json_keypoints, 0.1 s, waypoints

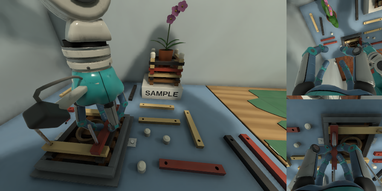R 327 -29 77, 1 1 -100, 97 25 1, 20, tips 0 -17 122, 17 0 121, 0 17 122, -17 0 122. L 537 62 328, 0 0 -100, 0 -100 0, 43, tips 0 28 123, 28 0 123, 0 -28 123, -28 0 123. Base. Head -25 33. Camera 158 -38 246, 76 -35 -54, -42 -91 0
{"right": {"points": [326.0, -29.6, 196.7, 307.1, -33.7, 76.6, 346.3, -23.4, 76.9], "thumb": [0.0, -16.8, 121.7], "index": [17.1, 0.0, 121.2], "middle": [0.0, 17.1, 121.6], "ring": [-16.8, 0.0, 121.5]}, "left": {"points": [537.0, 61.4, 447.6, 537.5, 30.0, 327.6, 537.4, 93.4, 327.7], "thumb": [0.0, 28.5, 123.3], "index": [28.3, 0.0, 122.7], "middle": [0.0, -28.3, 122.7], "ring": [-28.3, 0.0, 122.7]}, "base": [0.0, 0.0, 0.000], "head": [-0.436, 0.575]}

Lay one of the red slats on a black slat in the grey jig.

{"right": {"points": [325.6, -29.8, 192.6, 313.6, -31.9, 72.5, 339.1, -25.2, 72.7], "thumb": [0.0, -4.3, 115.1], "index": [0.1, 1.0, 112.3], "middle": [-2.0, -1.9, 110.6], "ring": [2.2, 1.0, 111.4]}, "left": {"points": [537.4, 61.6, 447.6, 537.3, 30.1, 327.6, 537.3, 93.2, 327.6], "thumb": [0.0, 28.6, 122.6], "index": [28.7, 0.0, 122.8], "middle": [0.0, -28.7, 122.8], "ring": [-28.7, 0.0, 122.8]}, "base": [0.1, 0.1, -0.001], "head": [-0.434, 0.574]}
